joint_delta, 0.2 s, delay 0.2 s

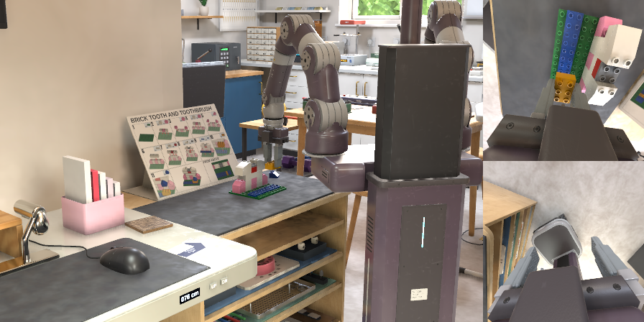R joints 10 0 32 123 0 25 9, 313 -233 856, -1 0 -100, -33 -95 0, 94. L joints 14 13 35 103 -1 29 119, 387 270 825, -1 1 -100, 74 68 0, 30. Torso joints 613. Base. Camera -1666 718 1319, 96 -16 -23, -16 -99 0

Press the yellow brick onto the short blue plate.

R500500500500501500499500 L499557534476501430502490 B500500500
